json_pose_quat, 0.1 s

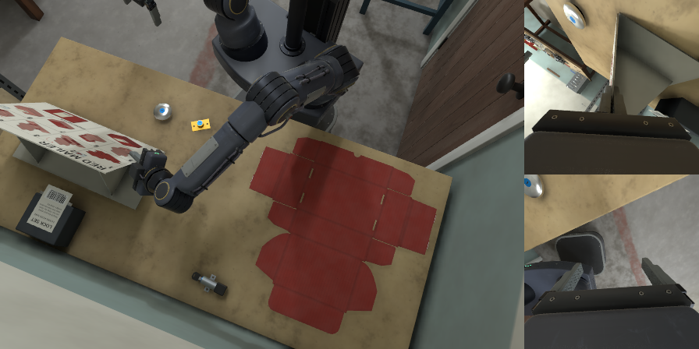R 265 -346 161, 0 0 -100, 0 -100 0, 110. L 604 -72 125, -6 -86 -51, 84 23 -49, 3. Base. Camera 625 374 1049, -21 -15 -97, -62 78 1
{"right": {"position": [0.265, -0.346, 0.161], "rotation": [0.001, -1.000, 0.000, 0.001], "gripper": 0.110}, "left": {"position": [0.604, -0.072, 0.125], "rotation": [0.213, 0.429, 0.755, -0.448], "gripper": 0.003}, "base": [0.000, 0.000, 0.000]}

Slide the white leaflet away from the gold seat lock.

{"right": {"position": [0.266, -0.346, 0.161]}, "left": {"position": [0.609, -0.087, 0.126], "rotation": [0.218, 0.429, 0.753, -0.449]}}
